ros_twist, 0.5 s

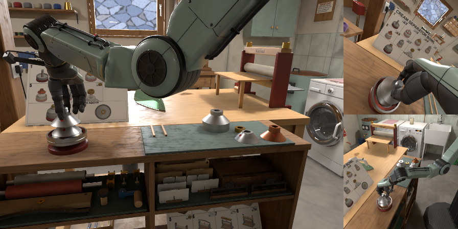R 743 205 985, 0 -1 -100, 86 -51 0, 33, tips 30 37 149, 30 88 150, 5 91 150, -16 92 145. Camera -19 345 1199, 77 -56 -30, -58 -81 2

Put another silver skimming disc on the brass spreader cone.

twist: {linear: {x: 0.001, y: 0.000, z: -0.047}, angular: {x: 0.00, y: 0.00, z: 0.00}}
gripper: {position: 0.018}
thumb: {thumb_x: 0.000, thumb_y: 0.000, thumb_z: 0.000}
index: {index_x: 0.000, index_y: 0.000, index_z: 0.000}
middle: {middle_x: 0.000, middle_y: 0.000, middle_z: 0.000}
ring: {ring_x: 0.000, ring_y: 0.000, ring_z: 0.000}
